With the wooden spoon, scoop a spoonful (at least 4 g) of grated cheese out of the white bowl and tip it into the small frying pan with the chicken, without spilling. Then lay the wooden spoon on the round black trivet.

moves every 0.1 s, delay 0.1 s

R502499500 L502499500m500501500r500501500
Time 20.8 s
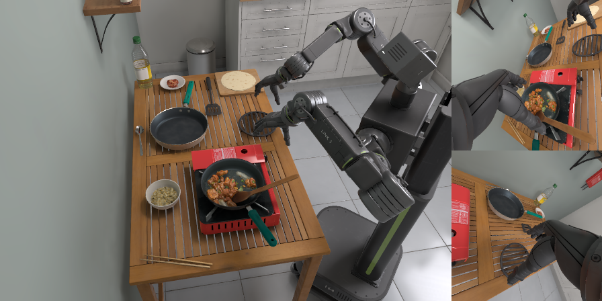C544 R540707536500600500419500559080t513490603i518589604m503590605r489590602l476588586e621645564 L536683456500600500581500441081t513510603i518411604m503410605r489410602l476412586e591661380

R504499504500501500500 L500497504501501500500t500494501i500506501m500506500r500506500l500504502e499495503
R508499509500502500500 L498493511502504499500t500489501i500511501m500512500r500512500l500509504e498487507
R517499520500505500500 L495487524503508498500t500489501i500512501m500512500r500512500e487481514
R526500532500507500500 L492481537504513497500t500489500i500510500m500511500r500511500e473479520
R535500540500510500500 L490479546503518496500t500487501m500503500r500505500l501504502e462480526
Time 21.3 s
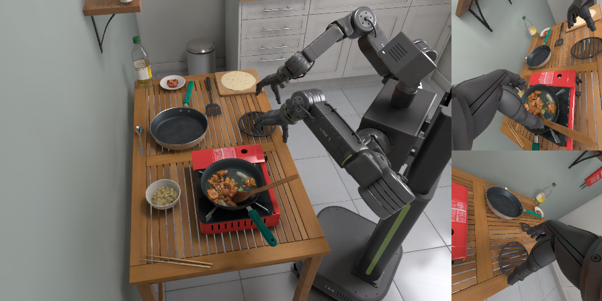C544 R542707538500600500421500561080t513490603i518589604m503590605r489590602l476588586e623645566 L535682459501600502579500439068t513501605i518421606m503421605r489420602l476420589e591658382

R539500544500511500500 L489480549502522496500t500499500i500501500m500502500r500502500l501505502e458480530
R537499538500510500500 L492486544499523496500t500495500i500502500m500502500r500502500
R531499530500508500500 L495493537496524497500t501481497i500510499m500507499
R521499519 L499501528492523497500t500500499i500501500m500502500
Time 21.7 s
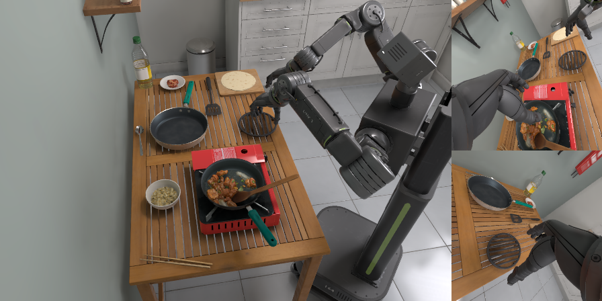C544 R555707552499600500428500570080t513490603i518589604m503590605r489590602l476588586e636642575 L532675475507600501562497421054t513493605i518427606m503426605r490426602l477425591e577649393

R512499510 L502507521490523497500t500505500i500499500
L504513514487521497500
L506518508486520497500
L508522503484519497500
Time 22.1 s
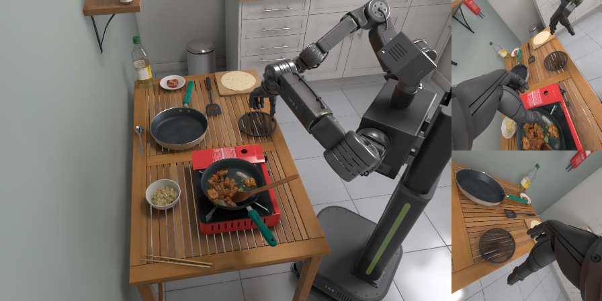C544 R558707556500600500431500572080t513490603i518589604m503590605r489590602l476588586e638642577 L532678481509599487541485410053t513493605i518428605m503428605r490427602l477426592e570645401

L510524499483519496500
L512527495482518496500
L513529492481517496500
L513531490481516496500
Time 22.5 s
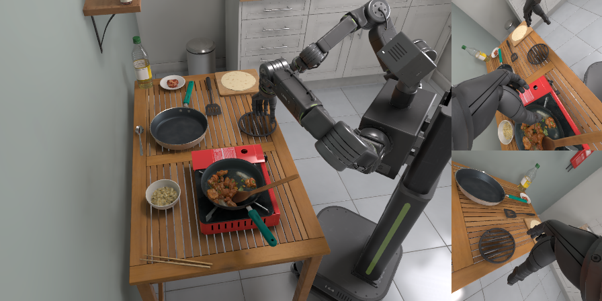C544 R558707556500600500431500572080t513490603i518589604m503590605r489590602l476588586e638642577 L535686480508594467521467408054t513494605i518428605m503427605r490427602l477426592e567644406

L514532488480515495500
R502500500500501500500 L514534486480515495500e493493517
L515535484479515495500e498488521
L516536482479515495500e500486523
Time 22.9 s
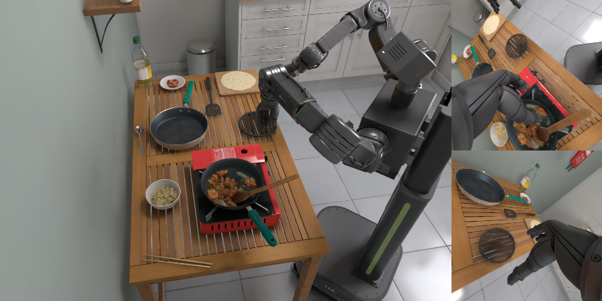C544 R558707556500600500431500572080t513490603i518589604m503590605r489590602l476588586e638642577 L539696475504584447504447416054t513494605i518428605m503427605r490427602l477426592e565642411

R501499500500500500500 L516537480479514494500e497488523
L517538479479513494500
L517539478479513494500
L516539477479512494500
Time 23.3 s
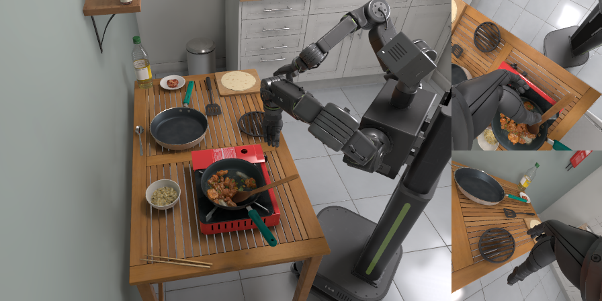C544 R559707556500600500431500572080t513490603i518589604m503590605r489590602l476588586e638642577 L543708468499570428488429431054t513494605i518428605m503427605r490427602l477426592e564639419

L516538477480512493500
L515533480482510494500
L512526484486508495500
L509517490491505497500
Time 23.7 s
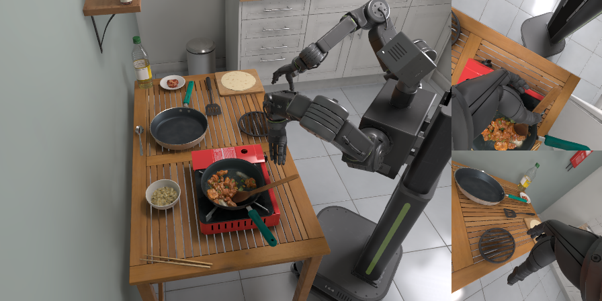C544 R558707556500600500431500572080t513490603i518589604m503590605r489590602l476588586e638642577 L547719460493552415475417451054t513494605i518428605m503427605r490427602l477426592e559639426

L505509494
hold
hold
hold
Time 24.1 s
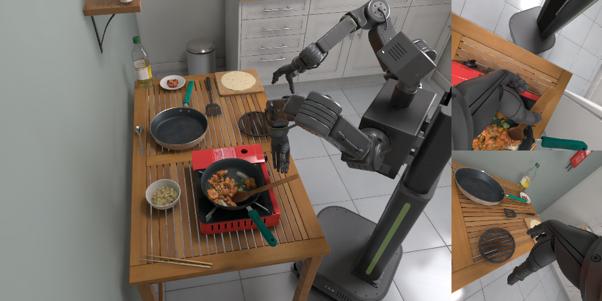C544 R558707556500600500431500572080t513490603i518589604m503590605r489590602l476588586e638642577 L549722458491547412472414456054t513494605i518428605m503427605r490427602l477426592e558639428

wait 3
R502499500 L502499501
R503499500
hold
L502499500
